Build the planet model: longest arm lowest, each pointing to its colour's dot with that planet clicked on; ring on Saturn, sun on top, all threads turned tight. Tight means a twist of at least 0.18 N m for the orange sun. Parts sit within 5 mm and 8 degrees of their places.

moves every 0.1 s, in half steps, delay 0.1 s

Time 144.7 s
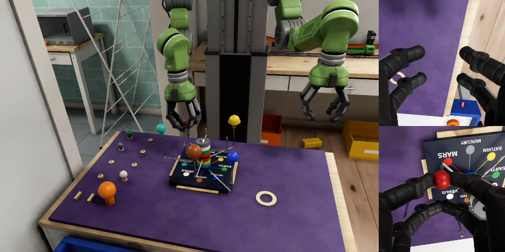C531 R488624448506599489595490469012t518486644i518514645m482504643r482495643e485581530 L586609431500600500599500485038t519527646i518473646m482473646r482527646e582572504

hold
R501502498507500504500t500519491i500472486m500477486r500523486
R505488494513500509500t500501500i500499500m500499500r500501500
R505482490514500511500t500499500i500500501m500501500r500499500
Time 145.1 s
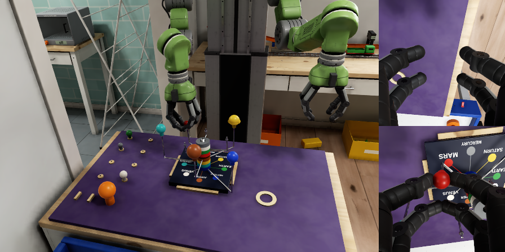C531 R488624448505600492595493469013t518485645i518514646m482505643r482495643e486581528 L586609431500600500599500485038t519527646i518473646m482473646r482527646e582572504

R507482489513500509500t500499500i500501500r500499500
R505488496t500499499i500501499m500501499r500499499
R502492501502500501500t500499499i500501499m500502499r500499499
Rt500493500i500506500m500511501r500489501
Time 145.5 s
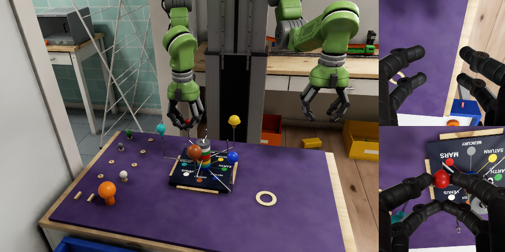C531 R489621446500600500595500469019t518482645i518517646m482507644r482492643e487578521 L586609431500600500599500485038t519527646i518473646m482473646r482527646e582572504

Rt500493501i500507500m500514502r500487502
Rt500495502i500505501m500512503r500488503
Rt500499501m500508502r500493502
R498496501t500501500
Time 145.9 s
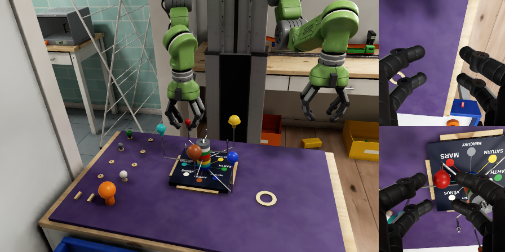C531 R489621447500600500595500468032t518475646i518523646m482520646r482480646e487577521 L586609431500600500599500485038t519527646i518473646m482473646r482527646e582572504

R499480502t500501500
R495462506r500499500
R476456518
R449462532t500498500i500502500m500503500r500497500
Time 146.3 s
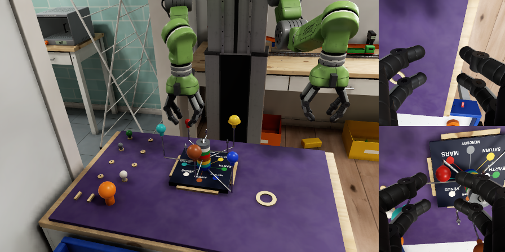C531 R488615447500600500595500469031t518476646i518524647m482523646r482477646e486576521 L586609431500600500599500485038t519527646i518473646m482473646r482527646e582572504

R423490544
R407522553
R404544556
R404550556
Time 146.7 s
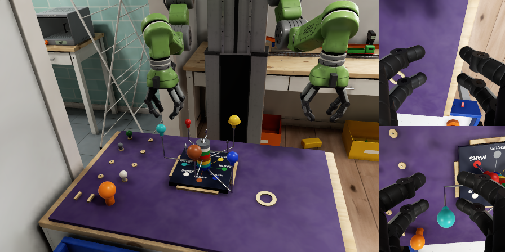C531 R471616457501600500595499468035t518474646i518525647m482525646r482475646e484576528 L586609431500600500599500485038t519527646i518473646m482473646r482527646e582572504

R406552555
R407552553
R407550553
R409550552
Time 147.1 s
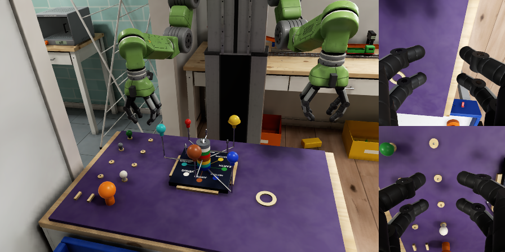C531 R451627468501600500595499469035t518474646i518525647m482526646r482475646e483579536 L586609431500600500599500485038t519527646i518473646m482473646r482527646e582572504

R418544547
R430536540
R450526529
R470516517
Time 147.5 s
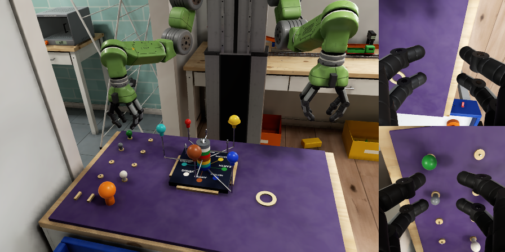C531 R434636477501600500595499468035t518474646i518525647m482526646r482475646e482581537 L586609431500600500599500485038t519527646i518473646m482473646r482527646e582572504

R486508510
hold
hold
hold
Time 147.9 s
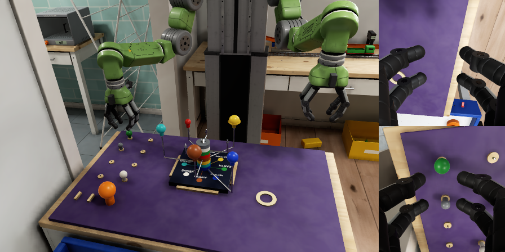C531 R431638479500600500595500468035t518474646i518525647m482526646r482475646e482581537 L586609431500600500599500485038t519527646i518473646m482473646r482527646e582572504

hold
R501526502
R501550502
R501550502
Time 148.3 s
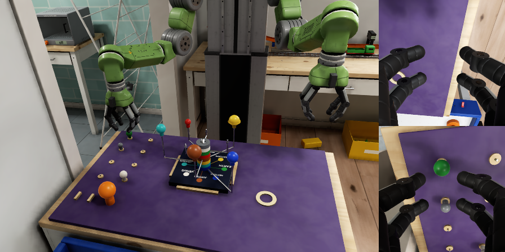C531 R431642479500600500595500469035t518474646i518525647m482526646r482475646e482582537 L586609431500600500599500485038t519527646i518473646m482473646r482527646e582572504

R500538500t500502500i500497500m500498500r500502500
R501526502t500507500i500491500m500492500r500508500
R501514502t500511500i500489500m500488500r500511500
Rt500501500i500497499m500498500r500502500
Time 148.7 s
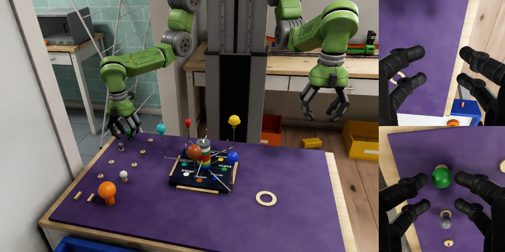C531 R431649479500600500595500468025t518479646i518520647m482521647r482479646e482583537 L586609431500600500599500485038t519527646i518473646m482473646r482527646e582572504

Rt500504499i500492497m500493498r500506498
Rt500508497i500487495m500490496r500510496
Rt500510496i500486495m500487495r500513495
Rt500511496i500486495m500490496r500510496
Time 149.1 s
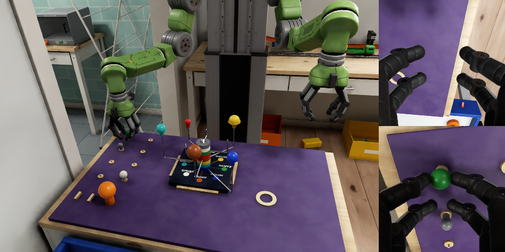C531 R431650479500600500595500468019t518481646i518517646m482511644r482489644e482583537 L586609431500600500599500485038t519527646i518473646m482473646r482527646e582572504

Ri500485495r500506498
Rt500514495i500480492m500492497r500508497
Rt500526488i500465481m500477487r500523487
Rt500537477i500452464m500464472r500536472
Ri500451464
